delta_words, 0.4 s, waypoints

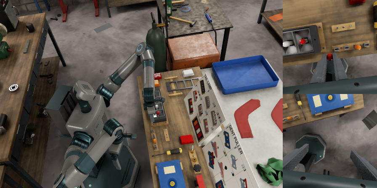R -228 1195 639, 0 100 0, -27 0 -96, 128. L -79 1417 1024, 0 100 -1, 12 -1 -99, 18. Base. Camera 1541, -8 75 66, 99 11 0

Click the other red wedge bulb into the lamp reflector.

R right 1 away 1 tipaway 0 L right 20 up 16 away 170 tipaway 0 close 18 B500500500
